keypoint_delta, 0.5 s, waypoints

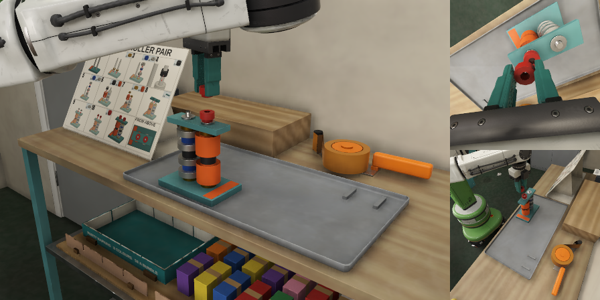R -36 195 827, 0 100 0, -55 0 84, 30. Camera 432, 0 37 93, 100 0 0

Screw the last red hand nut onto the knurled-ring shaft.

R458506547507501523494501480
